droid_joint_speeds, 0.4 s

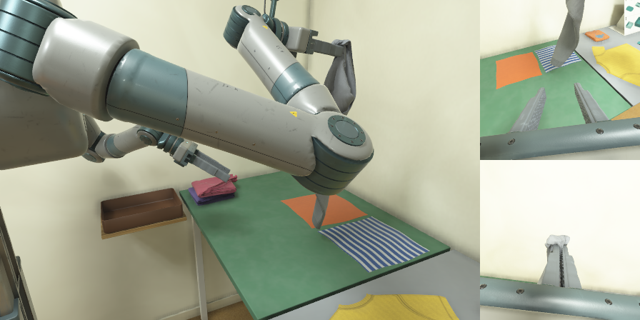R joints 61 33 -47 132 5 -100 61, 697 -202 1400, 98 -8 -20, -9 -99 -8, 4. L joints 19 36 -55 136 6 -65 45, 511 46 1041, 69 -47 -55, -50 -86 10, 58. Torso joints 910. Base. Camera 55 -778 1414, 50 80 -33, 84 -54 -3

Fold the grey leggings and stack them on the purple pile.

[0.01, -0.02, -0.01, -0.01, -0.01, -0.02, 0.00, 1.00, 0.00, 0.02, 0.01, 0.00, 0.01, 0.02, 0.00, 0.54, 0.000, -0.014, -0.083, -0.003]
